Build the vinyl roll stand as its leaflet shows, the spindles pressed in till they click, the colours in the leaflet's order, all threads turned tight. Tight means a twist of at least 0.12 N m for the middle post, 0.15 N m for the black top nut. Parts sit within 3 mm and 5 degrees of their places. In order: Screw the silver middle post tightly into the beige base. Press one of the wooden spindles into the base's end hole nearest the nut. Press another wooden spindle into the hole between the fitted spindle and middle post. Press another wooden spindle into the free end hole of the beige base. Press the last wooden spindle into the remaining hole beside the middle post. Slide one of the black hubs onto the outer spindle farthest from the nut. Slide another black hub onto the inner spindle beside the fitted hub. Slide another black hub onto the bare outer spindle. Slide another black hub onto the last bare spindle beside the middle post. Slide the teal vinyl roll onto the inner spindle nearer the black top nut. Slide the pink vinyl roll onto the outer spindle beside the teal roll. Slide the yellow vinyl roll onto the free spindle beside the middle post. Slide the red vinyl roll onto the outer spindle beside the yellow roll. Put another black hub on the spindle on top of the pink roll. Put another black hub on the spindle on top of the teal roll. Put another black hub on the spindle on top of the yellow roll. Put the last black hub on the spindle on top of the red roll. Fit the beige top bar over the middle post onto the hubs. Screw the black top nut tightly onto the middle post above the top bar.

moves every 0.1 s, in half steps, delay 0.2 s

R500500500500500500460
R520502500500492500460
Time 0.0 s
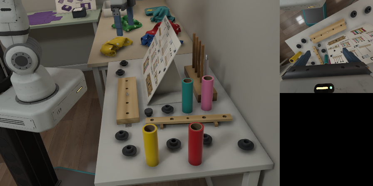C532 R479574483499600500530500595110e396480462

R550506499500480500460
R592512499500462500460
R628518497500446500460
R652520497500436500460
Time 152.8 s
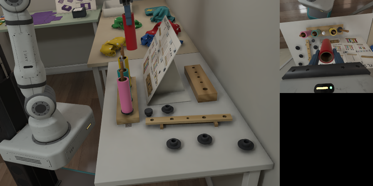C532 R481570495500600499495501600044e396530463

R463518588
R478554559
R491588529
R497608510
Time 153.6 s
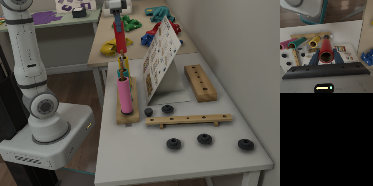C532 R469589522500600500495500600044e395530465

R500578500
R500552500
R500528500
R500516500
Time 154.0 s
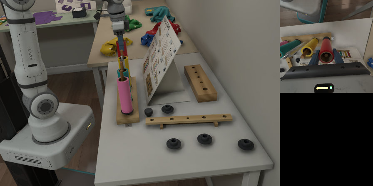C532 R469609522500600500495500600044e397531467

hold
R500502500
hold
hold
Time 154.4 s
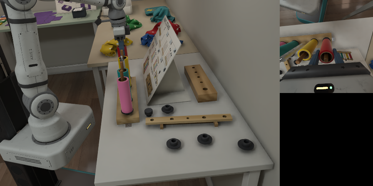C532 R469614522500600500495500600044e398531467

hold
R502508500
R502516500
R502522500
R500520500
R500518500
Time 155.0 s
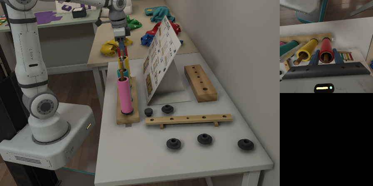C532 R470616522500600500495500600044e398531468

R500516500
hold
hold
R500500500
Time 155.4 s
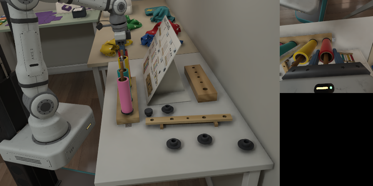C532 R470619522500600500495500600044e399531469

hold
hold
R500500500500500500514
hold
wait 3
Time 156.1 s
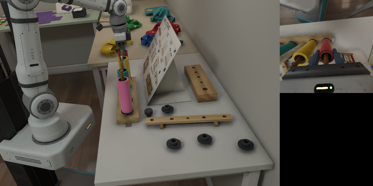C532 R470620522500600500495500600047e400531469

hold
R500478498
R500442498
R501408494500498500508
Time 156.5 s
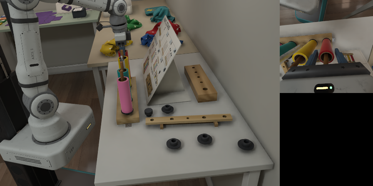C532 R470620522500600500495500600058e400531469

R505390487
R516398458500494498500
R534422418499488494500
R549450383501482490500
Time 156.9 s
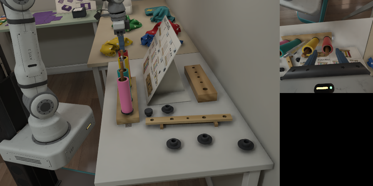C532 R470604521500600500494500600066e396530466

R557470364501480490500
R560492355501478488500
R562512353501478488500
R562534357501476488500
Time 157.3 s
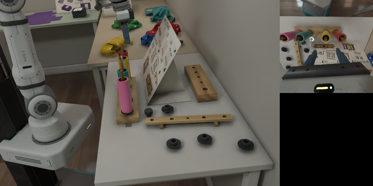C532 R479592501505600502483499599066e391530461

R561554363501476488500
R562578377501474486500
R566598397503472486500
R567620429505470485500
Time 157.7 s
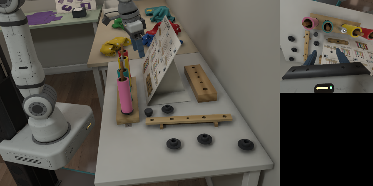C532 R492597472513599506468499595066e392530460

R567638463506468483500
R558638492508470483500
R547624511507474485500
R536598519505480489500
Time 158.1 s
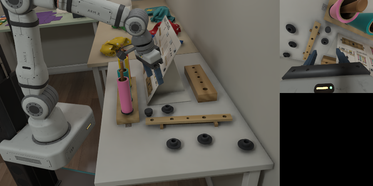C532 R505620457521597513449499586066e405531458

R524570518503486494500
R513544513504492496500
R507526507
R504512504502498498500
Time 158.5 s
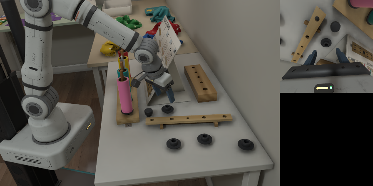C532 R513640460525595521437500577066e419535457

hold
R500500500
hold
hold
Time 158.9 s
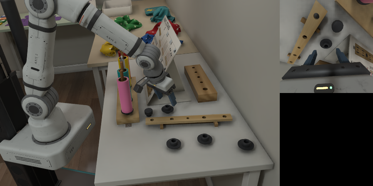C532 R514643461526594522435500576066e422536456

R500528500
R498554498
R498562498
R500544498500500500479
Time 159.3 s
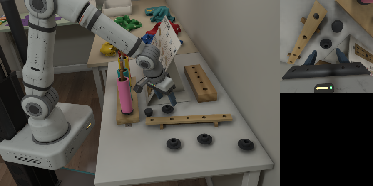C532 R514645461526594522435500576066e423536456

R500524500
hold
hold
hold
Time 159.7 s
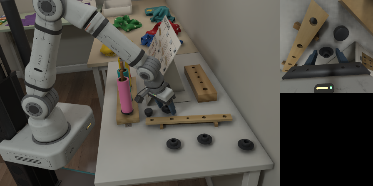C532 R513654461526594522435500576058e428538455

hold
R498494500500500500494
R496468498
R491436493500502500500
R475402474500510500500
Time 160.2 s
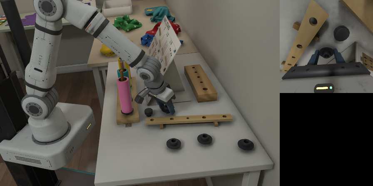C532 R513654461526594522435500576049e428538455

R456384458500516500500
R441374450500518500500
R435372452498520500500
R426374463498522502500
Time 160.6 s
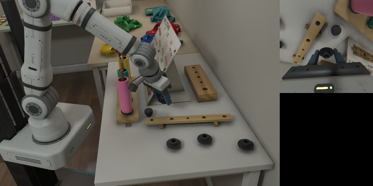C532 R509637456528594521440500580049e414533456

R417376478500522502500
R407384497500522500500
R403396514500520500500
R408420529500518502500
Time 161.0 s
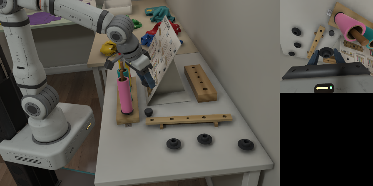C532 R495612448530594516452500588049e390530460

R425446534500514502500
R450484527500508502500
R472510517500504502500
R491522507
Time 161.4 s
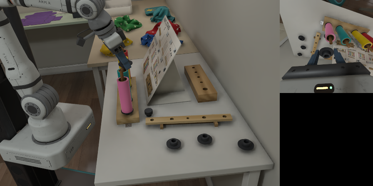C532 R477595452532594512463501593049e367532465

R498516502
R498508500
hold
hold
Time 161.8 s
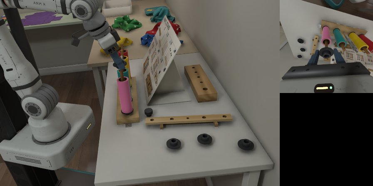C532 R473597454532594512465500594049e363533465

hold
R502510502
R504520502502500498500
R504526502
R502526502
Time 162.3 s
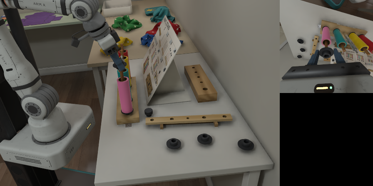C532 R473598454532594512465500594049e363533465

R500540502
R500554500
R500552500
R500536500
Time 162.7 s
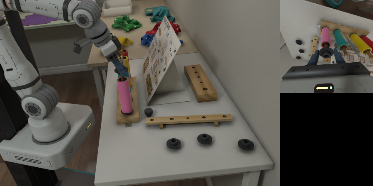C532 R474604455533594512465500594049e364533465

R498516500
R500506500
R500500500
hold
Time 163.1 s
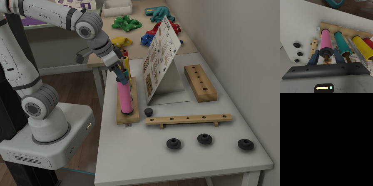C532 R473612455532594512465500594049e366532464

hold
R500498500500500500511
hold
hold
R500500500
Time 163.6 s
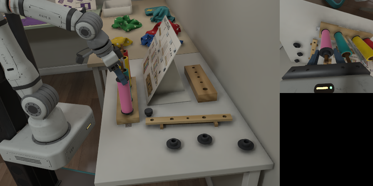C532 R473612455532594512465500594051e366532464

R500482500
R500450500
R506428499500500502506
R518434498498502502500
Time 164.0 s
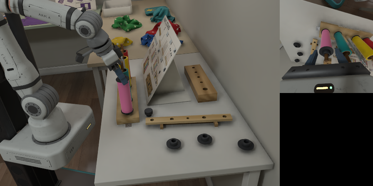C532 R474610455532594512465500594060e366533464

R548466493497504506500
R581510482497508510500
R603550462496512517500
R604576437494514519500
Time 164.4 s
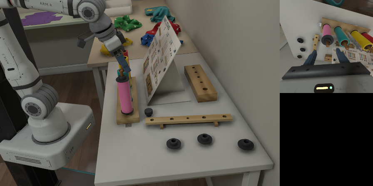C532 R479599454530595510467500594066e368532464

R590588417494514519500
R575596402496514519500
R560600394496512519500
R551600390496512517500
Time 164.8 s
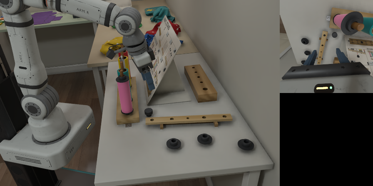C532 R499615441518598505476500597066e398530458

R546594395496512517500
R539582406495510515500
R529564427497508510500
R519544448499506506500
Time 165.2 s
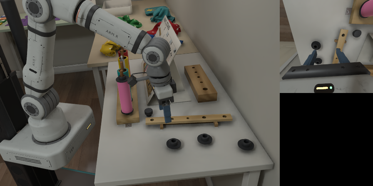C532 R510634421505600502484499599066e423537449

R513528467498504504500
R508516481
R503508492
hold
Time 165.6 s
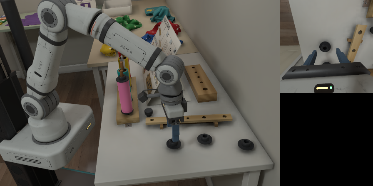C532 R514643411500600500487500599066e435543442

hold
hold
R500528500
R500554498
R500562498
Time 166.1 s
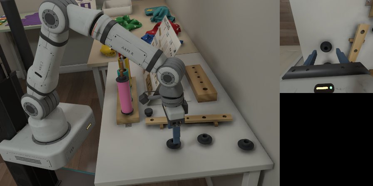C532 R514644410500600500487500599066e436544441

R500546498500500500479
R498524500
hold
hold
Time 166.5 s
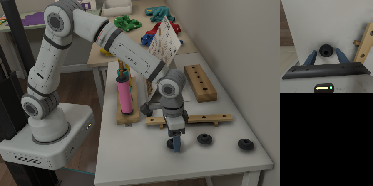C532 R514654410500600500487500599066e440547439

hold
R500500500
R500494500
R496466504500502500494
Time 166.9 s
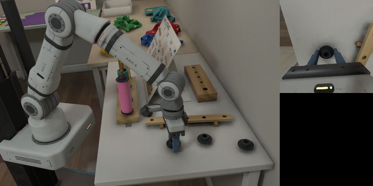C532 R514655410500600500487500599049e440547439

R491432513
R476400541
R460384564500502500500
R448376582
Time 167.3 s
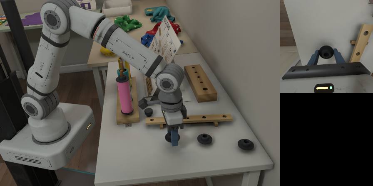C532 R513646412501600500488500599049e437545441

R442378586500504502500
R441382592
R438388599500504502500
R434398603
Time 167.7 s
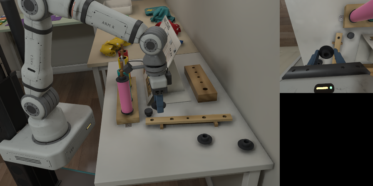C532 R503622428501600499490501600049e419535451

R431408609502504502500
R425422618
R424432620502504500500
R427450614
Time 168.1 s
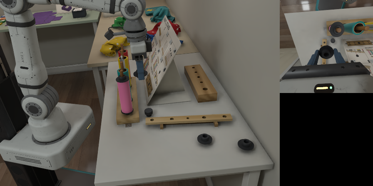C532 R489602448500600499493501600049e399531459

R436470601
R455498573502502502500
R474518543
R490524517
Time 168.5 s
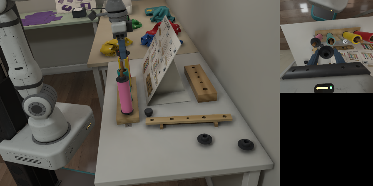C532 R475593470501600499494501600049e383530460

R497520506
R500510502
hold
hold
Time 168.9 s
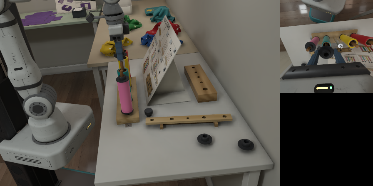C532 R472597473500600500495500600049e380530459

hold
R500510500
R500522498
R498526498
R500528500
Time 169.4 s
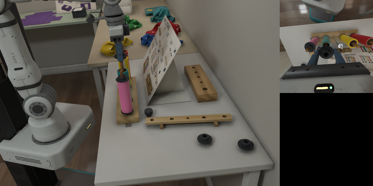C532 R472599473500600500495500600049e381530459

R500542500
R502556500
R500552500
R498536500
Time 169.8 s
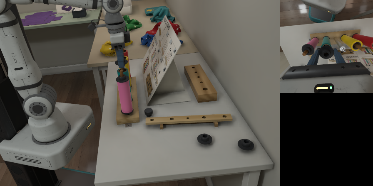C532 R472606473500600500495500600049e381530459

R498518500
hold
hold
hold
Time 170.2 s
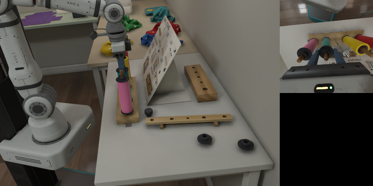C532 R472613473500600500495500600049e383530459

R500498500498500500511
hold
hold
R500500500
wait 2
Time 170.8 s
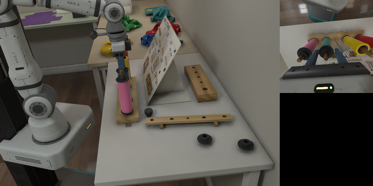C532 R472612473500600499495501600060e383530459

R500480500
R500446500
R507424493502500500506
R520428480
R548456457
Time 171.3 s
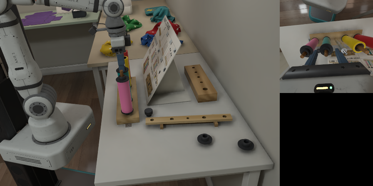C532 R472606473500600499495501600060e382530459

R579492430500498502500
R601524409
R611548400498498500500
R609564401498498498500
